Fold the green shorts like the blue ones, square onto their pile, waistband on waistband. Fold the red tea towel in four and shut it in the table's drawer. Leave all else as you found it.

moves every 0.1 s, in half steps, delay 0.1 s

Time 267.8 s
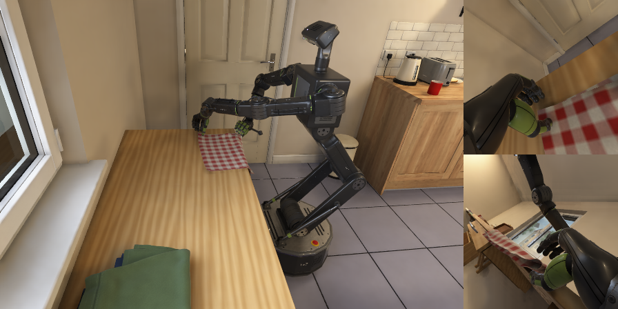C531 R525692630456534416514411457039t516521624i521574625m504576625r487575622l472577609e561636716 L469687626487599494535499406040t515481624i521426625m504426625r487425622l473423609e542622564

R504490499t500503500i500498500m500499500r500495500l500495500 L502504498
R504490499t500511498i500493499m500495499r500495500l500495500 L502502498
R507490497t499492502i500501501m500497501r500500499l501500500
R507490495t499495501m500496500r500500499l501500500 L504500499
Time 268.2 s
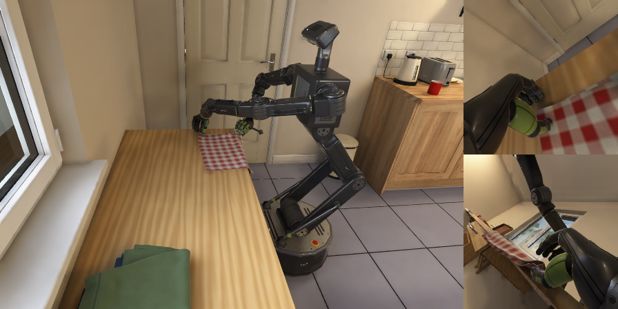C531 R526691630456534416514411457024t516531623i521568625m504572625r487569622l472571609e562635717 L469688626487599494535499406040t515481624i521426625m504426625r487425622l473423609e542623565

R507492497i500502501r500501500l500501500 L505500497
R505494497t500499500i500499500m499500500r500497500l500497500 L505502497
R505494497m500499500r500499500l500499500
R503494496t500499500m500501500r500497500l500497500 L502500498
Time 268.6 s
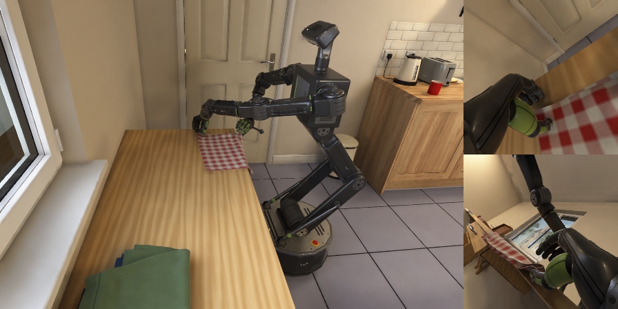C531 R527690630456534416514411457030t515525624i521569626m504570625r487569621l473571609e562634718 L469689626487599494535499406040t515481624i521426625m504426625r487425622l473423609e542624565

R503494494t500505499i500496499m500499500r500495500l500495500 L502500498
R505494495t500499500i500499500m500501500r500499500l500499500 L504502499
Rt501508499i500495499m500498500r500497500l500497500
Rt501514496i500492498m500496499r500498500l500498500
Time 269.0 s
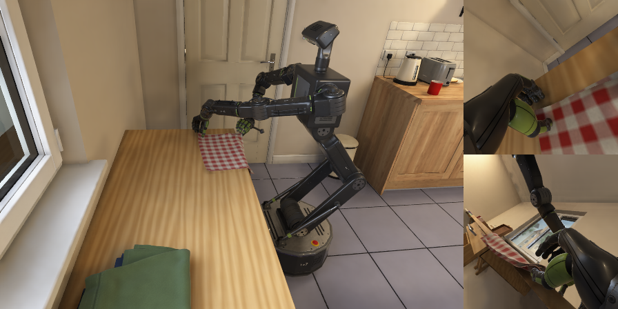C531 R527689629456533416514411457026t515527624i521566625m504570625r487566621l473568609e563634718 L468689626486599494535499406040t515481624i521426625m504426625r487425622l473423609e543624566

Rt502519494i500490497m500494498l500497500
Rt499494502i500505501m500499501r500504500l500504500
Rt499487504i500508502
hold
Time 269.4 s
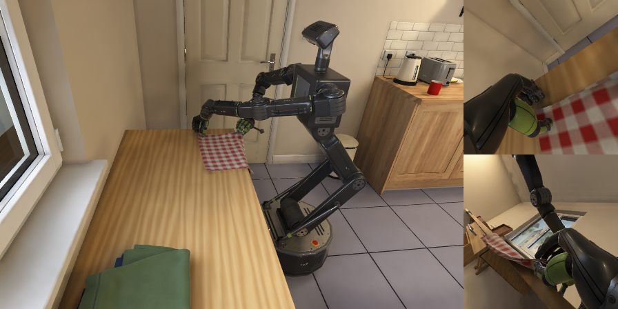C531 R527689629456533416514411457020t515531623i521565625m504567625r487567621l473569609e563634718 L468689626486599494535499406040t515481624i521426625m504426625r487425622l473423609e543624566

Rm500501500 Li500498500
hold
Li500498501
hold
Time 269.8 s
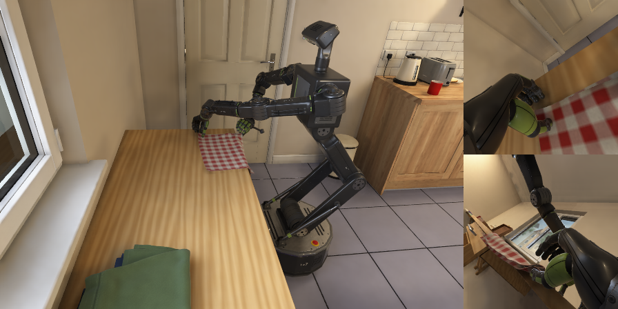C531 R527689629456533416514411457026t515526625i521567625m504568625r487569621l472570609e563634718 L468689626486599494535499406040t515481624i521426625m504426625r487425622l473423609e543624566

hold
hold
hold
Li501497500
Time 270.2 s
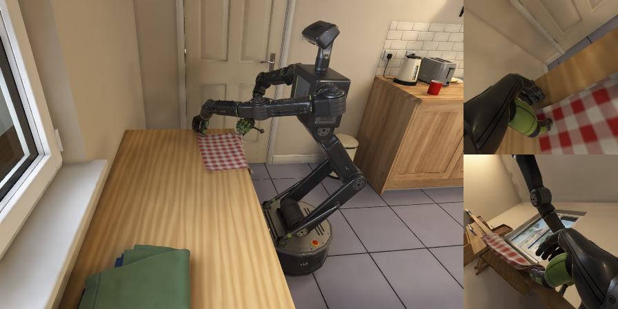C531 R527689629456533416514411457027t515526625i521567625m504568625r487569621l472570609e563634718 L469689626486599494535499406040t515481624i521427626m504426625r487425622l473423609e543624566

hold
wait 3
R500498498 L507500497i500498500r500503500l500504500
R498498500 L507500495t501492499i500503500m500502500r500506499l500506500
R496498497 L507502493t502479496i499511498m500505499
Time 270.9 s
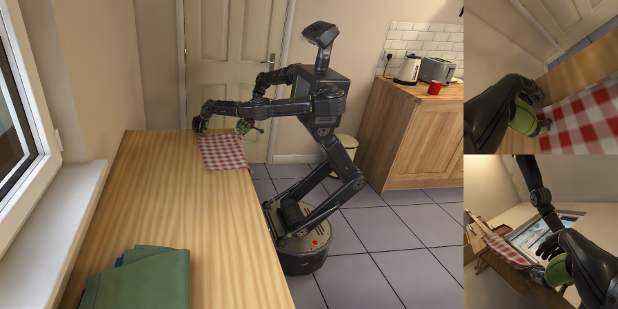C531 R527689629457534416514411457027t515526625i521567625m504568625r487569621l472570609e562634718 L469689626486599494535499406040t515481624i521425625m504426625r487427622l473425610e542624565

R498500498 L505500493t502475493i500514497m500506498r500503500
R498500498 L506500491t503470489i500519495m500510497r500503500l500503500
Rt500502500r500495500l500495500 L505498493t502477490i500515496m500510498r500505500l500505500
R500498498t500507498i500497499m500498499r500494500l500494500 L505496493t502483493i499512497m500509499r500505500l500505500
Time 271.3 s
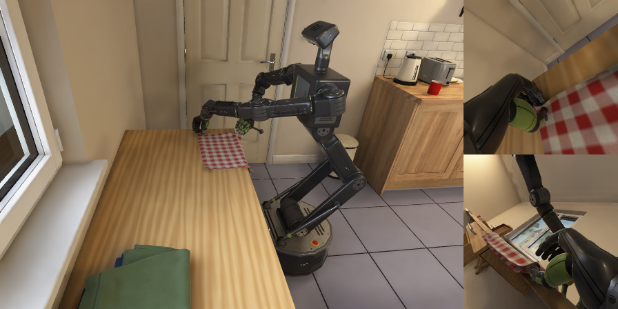C531 R526689629456533416514411457027t515526625i521567625m504568625r487569621l472570609e562634718 L469689625487599494535499406000t517452617i521440622m504434623r487432622l473430610e542624563

Rt500504500i500496500m500495500r500496500l500496500 L505496493i499513496m501507499r500506500l500506500
Rt501511497i500495499m500497499r500497500l500497500 L505498493t502488495i499515495m501507499r500506500l500506500
Rt500501501i500498501m500497501 L505498495t502489495r500506500l500506500
Rt500503500i500499500m500499500r500496500l500496500 L505498493t501491496i500514496m500504500r500505500l500505500
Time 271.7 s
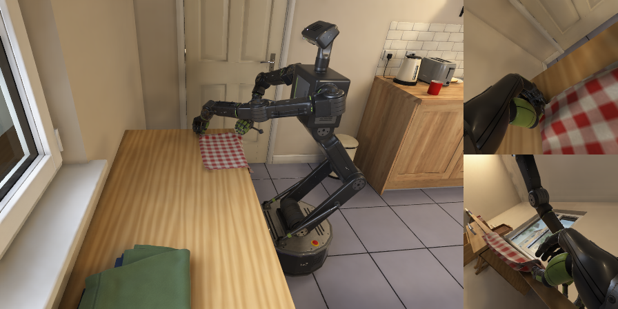C531 R526689629456533416514411457014t516534623i521563625m504564625r487563621l472565609e562634717 L469689624486599494535499406000t517448617i520441624m505443622r487439622l472437610e541624560

Rt501511496i500493498m500496499 L505498493t501494498i500512496r500504500l500504500
Rt500501500i500498500m500499500r500496500l500496500 L505498493t500497499i500511497r500503500l500503500
Rt501510497i500494499m500496499 L505498493t501492497i499513496m500503500r500503500l500503500
Rt499496503i500500502m500497501r500498500 L505498495t501496499i499510497m500501501
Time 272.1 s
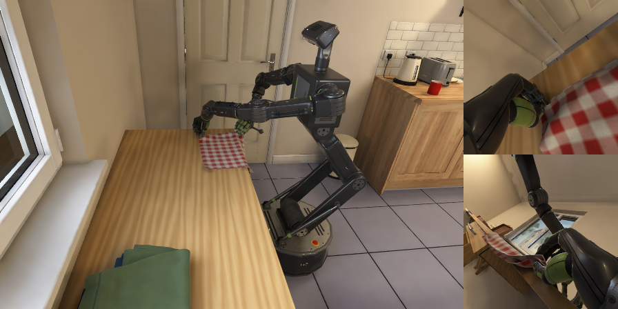C531 R526690629456533416514411457006t516539622i521559624m504562625r487559621l472560609e562634717 L470689623486599494535499406000t516449618i521443624m505445622r487444622l472442610e541624558

Rt499498502i500497501m500496500r500495500l500494500 L505500495t501492497i499511496m500502500r500502500l500502500
Rt499497503i500497501m500496501 L503500492t502486493i499515494m500504499r500502500l500502500
Rt500502501i500494500m500495500r500495500l500494500 L503500492t503482490i499518492m500506497r500502500
Rt500505500i500494500m500495500r500495500l501494500 Lt504479488i499520491m500507497l500502500
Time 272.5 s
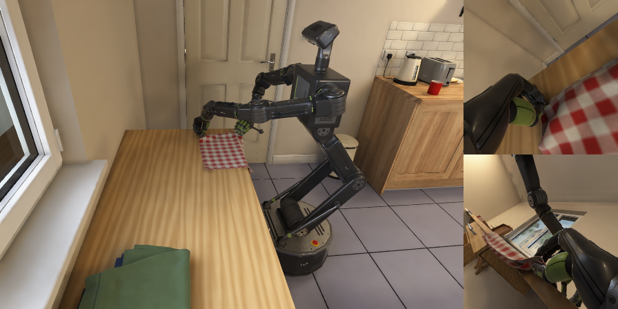C531 R526689629456533416514411457004t515537625i521556626m504557625r487554622l472555610e562634717 L470689622486599494535499406000t515448618i521443625m504446623r487447622l472445610e541624557

Rt500507500i500493499m500494500r500495500l501495500 Lt505478486i499521490m500508496r500501500
Rt500508499i500492498m500494500r500495500 Lt500510506i501503501m500501502r500505500l500505500
Rt500506499m500494499 Lt501509506m500501502r500505500
Rt501514495i499491497m501495497 Li502505500m500502502
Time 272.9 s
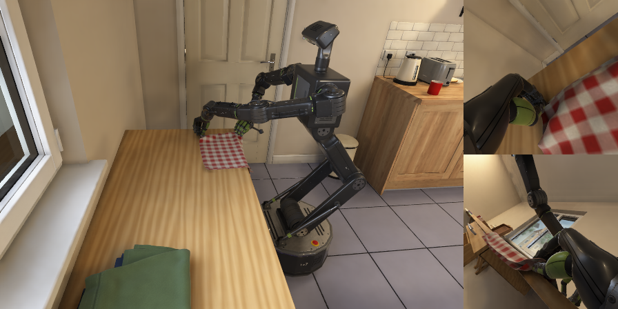C531 R526689629456533416514411457001t515538626i522553627m503553627r487548622l473549610e562634717 L470689622486599494535499406000t515450621i520443626m504447624r487450622l472448610e541624557

Rt503531487i498483493m501491494 L506502499t500503503i500508499m500504501
Rt505544476i497476488m501487492 Lt500499501i500508498m500505500
Rt505547473i494474487m501485492 Li500508498m500505499
Rt507544475i492478489 Lt502485494i499512496m501506497
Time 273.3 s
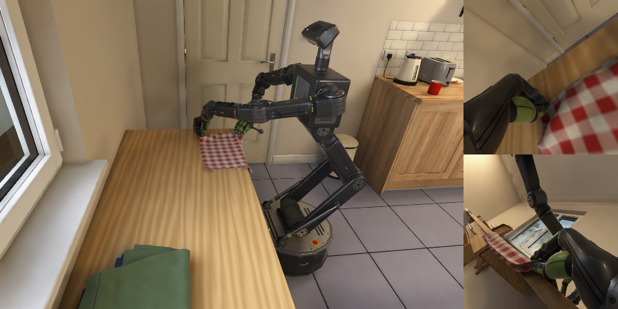C531 R526690629457533416514411457000t512543624i524549625m501554626r487547622l473549610e562634717 L470689622486599494535499406000t514456625i521448626m503451626r487453622l472451610e541624556

Ri496477488 Lt504469485i498518492m501509495
Ri496477488 Lt506458475i496524487m502512492
hold
Lt508463477i498525487m503511493
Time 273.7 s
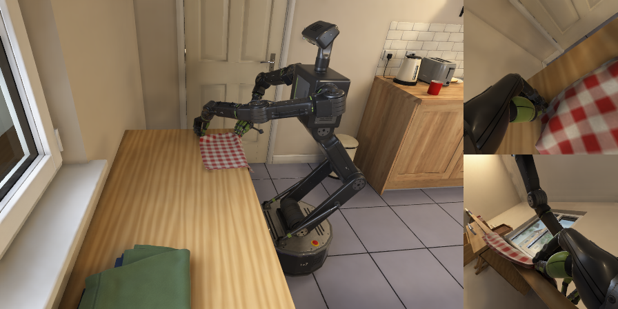C531 R526689629456533416514411457000t511543624i522549625m502554627r487547622l473549610e562634717 L470689622486599494535499406000t513451623i521449626m503452625r487453622l472451610e541624556

hold
Lt507467479i496522489
hold
hold
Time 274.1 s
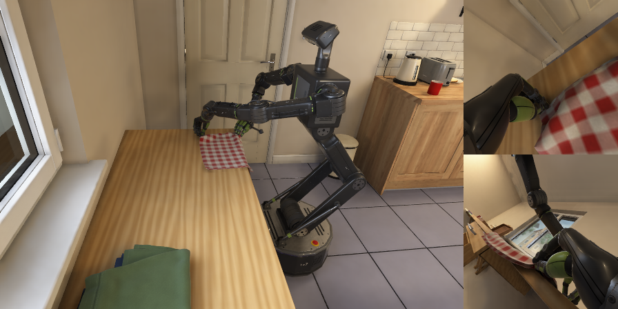C531 R526690629456533416514411457000t511543624i522549625m502554627r487547622l473549610e562634717 L470689622486599494535499406000t513447622i522451625m502452625r487453622l472451610e541624556

Li496522488m503512494
hold
hold
Lm501513492
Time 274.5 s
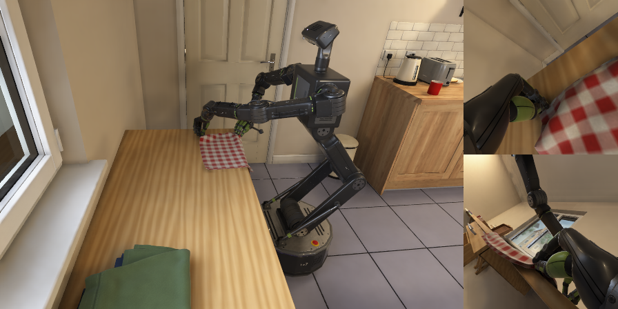C531 R526690629456533416514411457000t511543624i522549625m502554627r487547622l473549610e562634717 L470689622486599494535499406000t514446622i522451625m504451626r487453622l472451610e541624556

Lt506469480
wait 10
Lm501513493
hold
hold
hold
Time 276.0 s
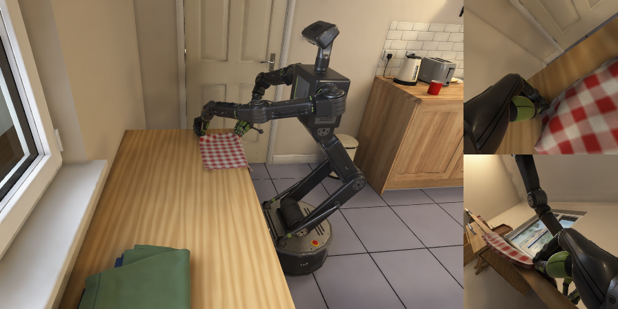C531 R526690629456533416514411457000t511543624i522549625m502554627r487547622l473549610e562634717 L470689622486599494535499406000t513445621i522451625m503453626r487453622l472451610e541624556

Li496522489
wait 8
Lt507470481
hold
hold
hold
hold
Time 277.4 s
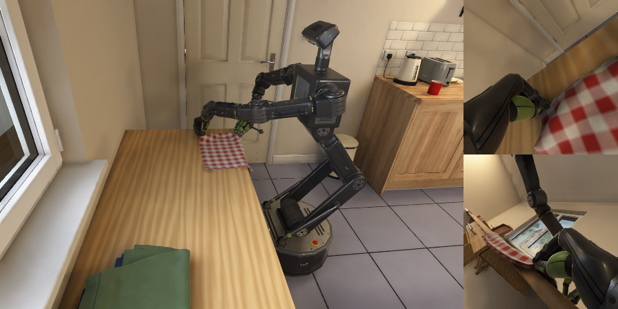C531 R526690629456533416514411457000t511543624i522549625m502554627r487547622l473549610e562634717 L470689622486599494535499406000t513445621i522451625m503453626r487453622l472451610e541624556

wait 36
L504490501
L504480503
L502478502
hold
hold
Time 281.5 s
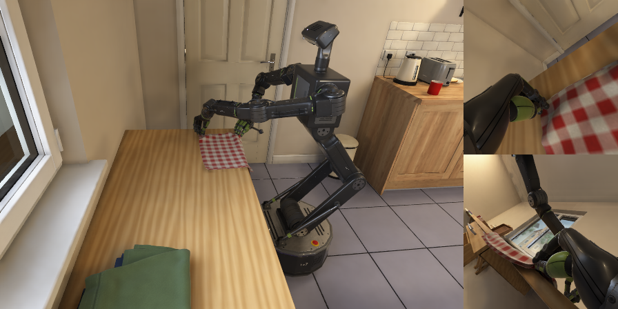C531 R526690629456533416514411457000t511543624i522549625m502554627r487547622l473549610e562634717 L470686622487599494535499406000t513445621i522451625m503453626r487453622l472451610e540622556

hold
Lt501512504i499498500m501497500r500496500l500497500
Li500498499
hold
Lt500509502i500501499
